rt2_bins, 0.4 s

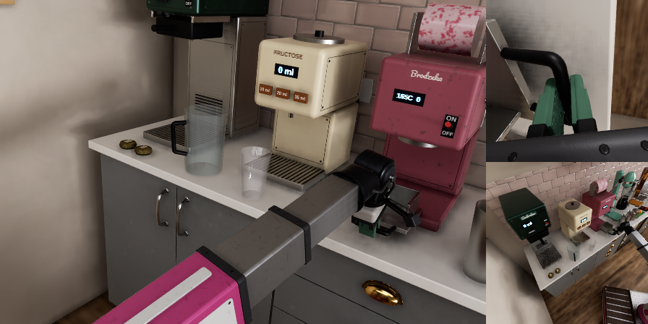R 423 -702 49, 25 -24 -94, -67 66 -35, 12. Camera -404 -229 561, 91 -17 -38, -15 -99 7

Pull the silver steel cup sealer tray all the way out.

0 128 129 140 127 127 129 137
